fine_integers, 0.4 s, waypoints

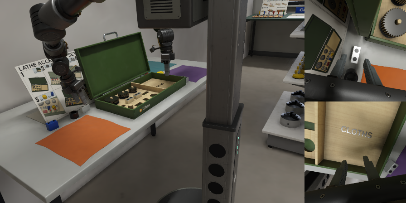R 278 -370 99, 0 0 -100, 28 -96 0, 39. L 566 51 65, -4 -30 -95, -99 14 0, 42. Base. Camera -265 860 530, 43 -80 -41, -89 -44 -7
27781,-36968,9900,-31099,-4385,58,3928,56556,5109,6550,18960,-21816,2978,4227,0,0,0

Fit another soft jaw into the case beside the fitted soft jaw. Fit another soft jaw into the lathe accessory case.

24325,-44879,9773,-31317,2639,41,4228,56365,4344,4266,18955,-21817,2976,4227,-1,0,0
